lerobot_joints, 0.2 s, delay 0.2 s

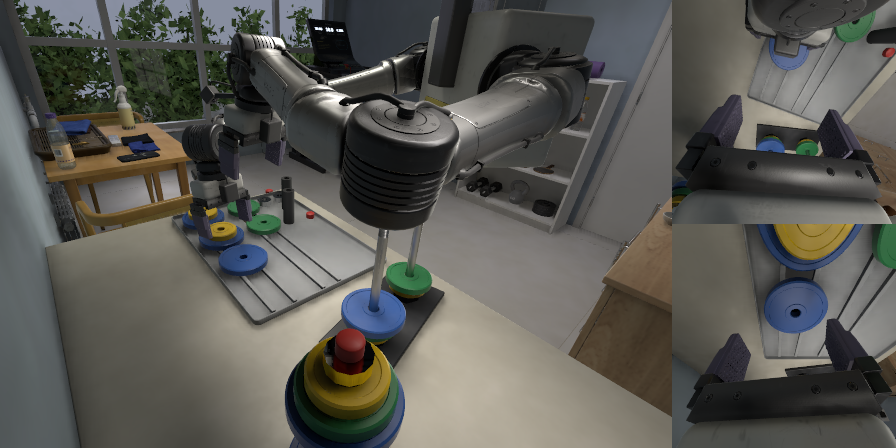R joints 74 3 -87 62 85 -82 -75, 575 60 113, -11 13 -99, -73 -68 0, 94. L joints 80 37 -74 110 82 -93 24, 505 123 271, 11 -12 -99, -73 -69 0, 94. Torso joints 384. Base. Camera 471 739 479, -18 -86 -48, -98 17 6
{"right_j1.pos": 74.5, "right_j2.pos": 3.2, "right_j3.pos": -87.2, "right_j4.pos": 61.9, "right_j5.pos": 84.8, "right_j6.pos": -81.6, "right_j7.pos": -75.0, "right_grip.pos": 100, "left_j1.pos": 79.9, "left_j2.pos": 37.0, "left_j3.pos": -73.7, "left_j4.pos": 109.9, "left_j5.pos": 81.8, "left_j6.pos": -93.3, "left_j7.pos": 24.2, "left_grip.pos": 100, "t1.pos": 383.8, "forward.pos": 0.0, "left.pos": 0.0, "turn_left.pos": 0.0}

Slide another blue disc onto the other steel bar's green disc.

{"right_j1.pos": 72.8, "right_j2.pos": 6.2, "right_j3.pos": -87.3, "right_j4.pos": 64.3, "right_j5.pos": 83.5, "right_j6.pos": -80.2, "right_j7.pos": -70.4, "right_grip.pos": 100, "left_j1.pos": 71.2, "left_j2.pos": 36.8, "left_j3.pos": -78.0, "left_j4.pos": 107.1, "left_j5.pos": 73.4, "left_j6.pos": -85.4, "left_j7.pos": 14.9, "left_grip.pos": 100, "t1.pos": 383.7, "forward.pos": -0.1, "left.pos": -0.1, "turn_left.pos": 0.0}
